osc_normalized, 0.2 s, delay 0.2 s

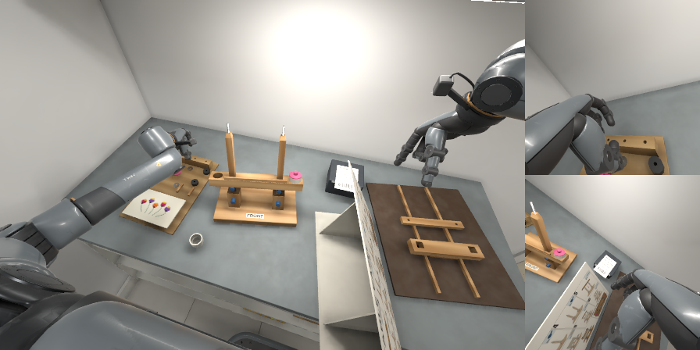R 523 -191 336, -46 8 -88, 89 6 -46, 70, tips 17 -13 122, 29 103 124, 6 44 75, -13 40 67. L 630 460 120, 25 -7 -96, -84 -50 -18, 13, tips 17 -26 108, 26 -67 109, 6 -44 75, -13 -40 67. Base. Head 17 49. Camera 125 23 684, 63 19 -75, 29 -96 0

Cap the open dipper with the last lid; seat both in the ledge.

[0.000, 0.000, 0.000, 0.000, 0.000, 0.000, -0.46, 0.000, 0.000, 0.000, 0.000, 0.000, 0.000, 0.000, 0.000, 0.000, 0.000, 0.000, 0.000, -0.133, 0.168, -0.113, 0.002, 0.150, 0.182, 0.73, 0.000, 0.000, 0.000, 0.000, 0.000, 0.000, 0.000, 0.000, 0.000, 0.000, 0.000, 0.000, 0.000, 0.000, 0.000, 0.000, 0.000]
